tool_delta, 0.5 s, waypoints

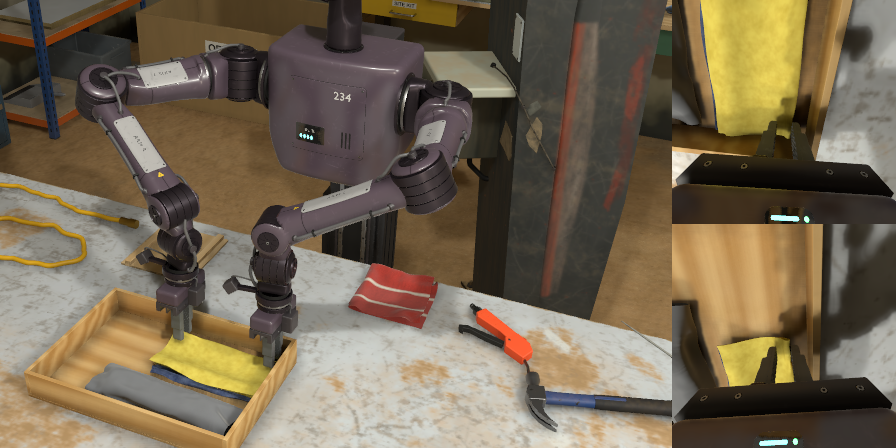R -273 1076 1318, -3 100 -6, 37 7 93, 20. L -87 1077 1244, -2 100 -6, 37 7 93, 20. Base. Camera 1114, 2 53 85, 100 -3 0

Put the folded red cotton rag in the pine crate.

R485484430496495500510 L495484429497505500510 B500500500
